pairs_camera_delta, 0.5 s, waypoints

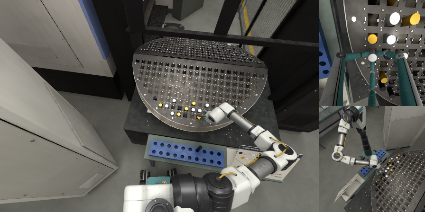R 372 98 1231, 8 13 99, 60 -80 6, 21, tips 0 -16 197, 15 10 199, -14 9 198. Base. Camera 1363, -1 -48 -88

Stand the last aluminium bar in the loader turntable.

position x=+0 y=+3 z=+11 rotation rx=+0.3 ry=+0.0 rz=+0.0 grip=+12 thumb thumb_x=+0 thumb_y=+19 thumb_z=-6 index index_x=-30 index_y=-17 index_z=-13 middle middle_x=+29 middle_y=-15 middle_z=-13 | base forward=+0 left=+0 turn_left=+0.0
